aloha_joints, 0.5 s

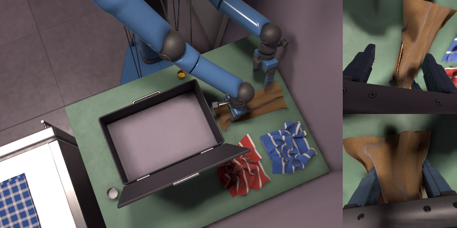R joints -44 37 34 -5 -72 -45, 471 140 15, 4 -8 -100, -100 -2 -3, 66. L joints 23 -16 115 11 -79 -113, 396 304 91, 37 -5 -93, 93 2 37, 79. Torso joints 762. Base. Camera 674 -210 1339, -21 8 -97, 37 93 0
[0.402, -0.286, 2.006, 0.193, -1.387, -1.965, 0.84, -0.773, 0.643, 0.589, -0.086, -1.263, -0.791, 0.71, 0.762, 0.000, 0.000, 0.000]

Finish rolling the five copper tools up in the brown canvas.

[0.384, -0.236, 2.006, 0.173, -1.439, -1.939, 0.80, -0.773, 0.624, 0.649, -0.085, -1.304, -0.796, 0.94, 0.762, 0.000, 0.000, 0.000]
